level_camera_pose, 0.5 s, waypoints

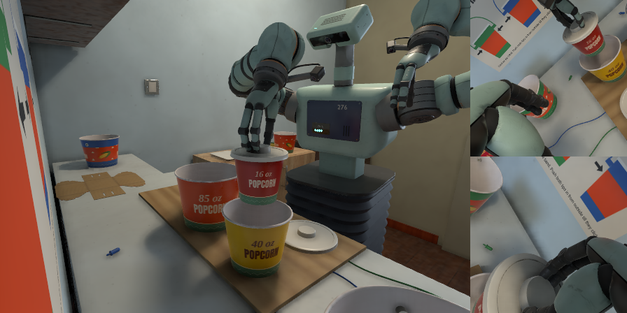R 46 80 444, 0 100 0, -56 0 -83, 33, tips 13 16 104, 18 62 105, 3 62 105. L 334 8 515, 0 100 0, 71 0 71, 81, tips 13 10 103, 18 -89 104, 3 -90 105. Camera 327, 0 23 97, 100 -1 0
R511520361500600500444500417033t500500500i500500500m500500500 L584502379500600500571500571081t500500500i500500500m500500500

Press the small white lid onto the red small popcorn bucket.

R511521361500600500445500417019t501512498i500494499m500495499 L583502379500600500571500571081
